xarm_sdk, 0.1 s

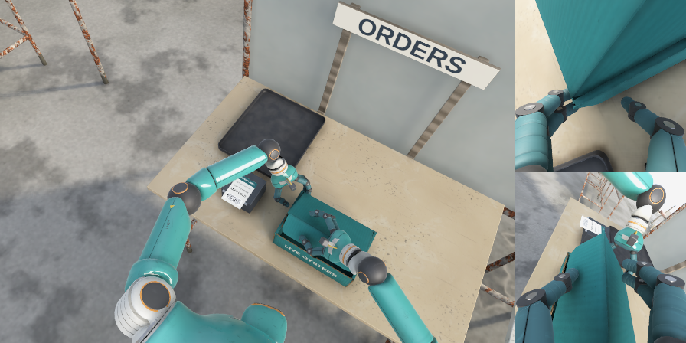R 478 48 980, 27 83 -48, 83 5 55, 62, tips 0 -40 146, 12 39 146, -12 39 146. L 598 147 862, 4 -53 -84, -84 44 -32, 61, tips 0 39 145, 12 -40 147, -12 -38 146. Base. Camera 8 -4 2031, 44 24 -86, 55 -84 5
right.set_servo_cartesian([477.9, 48.1, 979.6, 131.4, -42.9, 130.9])
right.set_gripper_position(421)
right.move_thumb(0.0, -40.3, 145.9)
right.move_index(11.5, 39.5, 146.3)
right.move_middle(-11.5, 39.2, 146.4)
left.set_servo_cartesian([598.1, 147.1, 862.2, -159.4, -25.5, -126.9])
left.set_gripper_position(413)
left.move_thumb(0.0, 39.0, 145.5)
left.move_index(11.5, -40.5, 146.6)
left.move_middle(-11.5, -38.3, 146.5)
base.move(0.0, 0.0, 0.0)

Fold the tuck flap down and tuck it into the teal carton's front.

right.set_servo_cartesian([481.4, 48.2, 973.5, 133.3, -44.0, 129.5])
right.set_gripper_position(418)
right.move_thumb(0.0, -40.1, 145.1)
right.move_middle(-11.5, 39.3, 146.3)
left.set_servo_cartesian([596.3, 146.3, 861.5, -159.4, -25.5, -127.3])
left.set_gripper_position(312)
left.move_thumb(0.0, 38.8, 145.5)
left.move_index(11.5, -31.5, 145.7)
left.move_middle(-11.5, -38.6, 147.0)
